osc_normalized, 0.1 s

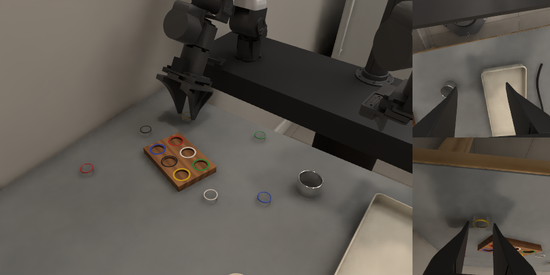R 317 -291 20, 52 2 -85, -4 100 0, 37. L 269 132 142, 4 -1 -100, 5 100 -1, 75. Camera 790 143 480, -60 -48 -64, -63 78 1

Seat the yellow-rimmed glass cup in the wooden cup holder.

[0.000, 0.000, 0.000, 0.000, 0.000, 0.000, 0.01, 0.000, 0.000, 0.000, 0.000, 0.000, 0.000, -1.00]
